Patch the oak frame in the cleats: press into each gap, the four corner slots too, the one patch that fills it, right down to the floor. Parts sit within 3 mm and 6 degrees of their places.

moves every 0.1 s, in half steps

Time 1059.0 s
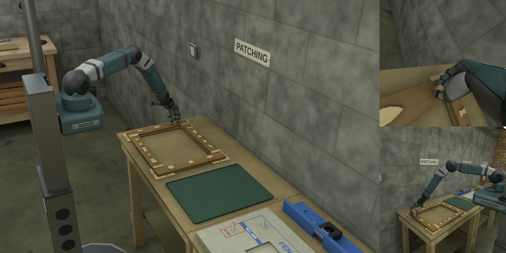C527 R478757774507600494549501587016t515529624i521560626m504561625e432634707

Rt500491500i500513500m500510500
Rt500493500i500510500
Rt500497500
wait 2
Ri500499500
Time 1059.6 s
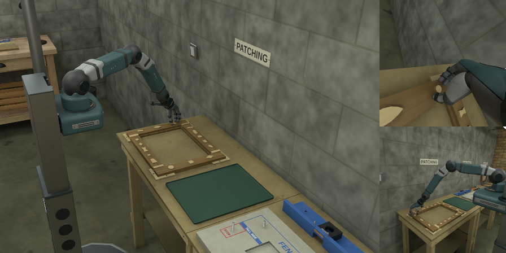C527 R478757774507600494549502587033t515523624i521571626m504571625e432634707

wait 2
R500496500
R500490500
R502484501
R504480505
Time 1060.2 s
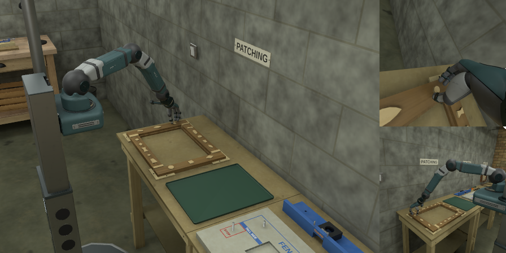C527 R478755774507600494549501587032t515523624i521570626m504571625e432632707

R509482511
R518490523501500498500
R518502523
R511512512501500498500
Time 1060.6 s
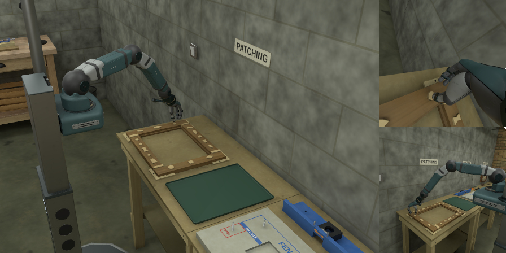C527 R481753778508600495549501587032t515523624i521570626m504571625e432634707

R504516505
R500516500
R500512500
hold
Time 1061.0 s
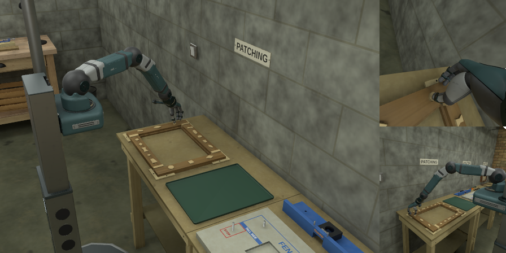C527 R482756779508600495549500587032t515523624i521570626m504571625e432637707

hold
hold
R498488499t500494500i500506500m500505500
R498466499t500480500i500518500m500517500
R500430500t500469499i500529499m500528500
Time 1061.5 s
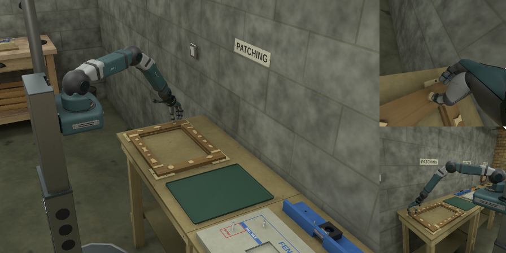C527 R482753778508600495549500587045t515517625i521577626m504577625e432634707

R501404496t500472499i500529498m500526501
R508390481497500500500t500481498m500520500
R515386461493500500500m500510499
R522386433488498499500t500498499
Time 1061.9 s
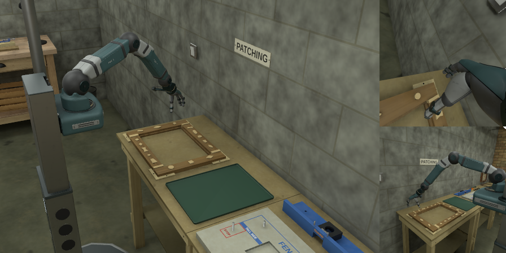C527 R483732775509599494549501587096t515488623i521605624m504605626e430616702

R528386407484498499500
R528386390480496501500
R527386385480496501500
R522396384480496501500
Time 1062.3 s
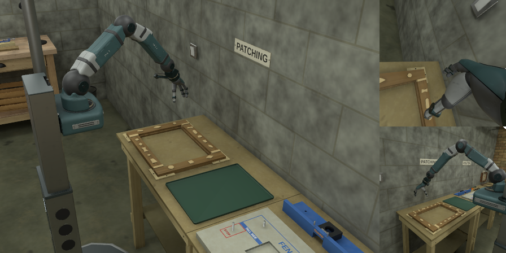C527 R488709754510598482547511588096t515488623i521606624m504606625e428594689

R518412383482496502500
R512442384482496502500
R508470386483496503500
R504490389483494503500
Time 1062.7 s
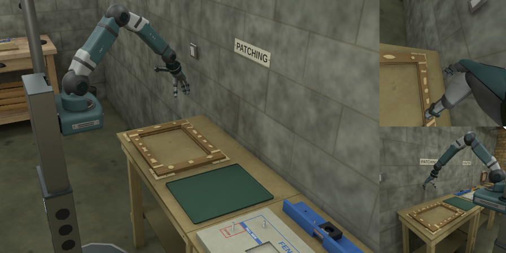C527 R490696731510595472544521587096t515488623i521606624m504606625e424582675

R501498391483494503500
R494502396486494502500
R492502407489496502500
R493502429492496501500
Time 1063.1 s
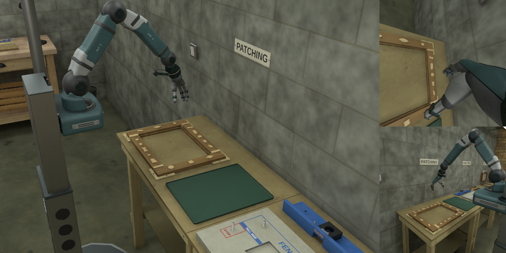C527 R489695710510592463541530586096t515488623i521606624m504606625e423576667

R496500453493498503500
R499500477
hold
R502500497
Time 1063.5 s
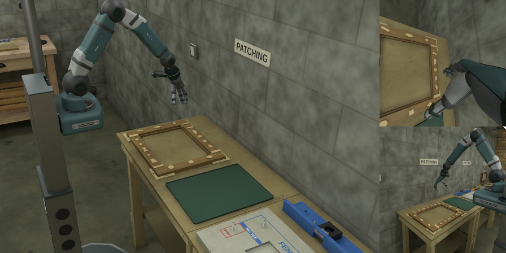C527 R488695704510591461540533586096t515488623i521606624m504606625e422575665

R501500498
hold
hold
hold
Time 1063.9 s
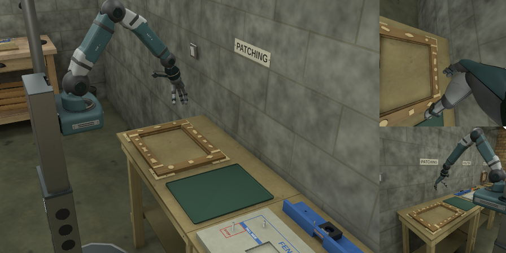C527 R488695704510591460540533586096t515488623i521606624m504606625e422575665

hold
hold
hold
hold
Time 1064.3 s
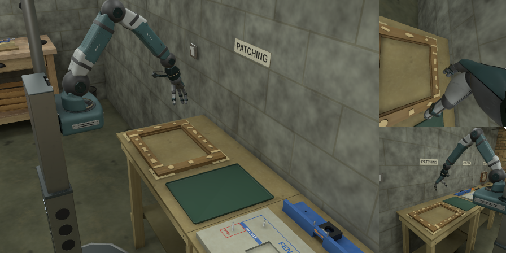C527 R488695704510591460540533586096t515488623i521606624m504606625e422575665

hold
hold
hold
hold
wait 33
done
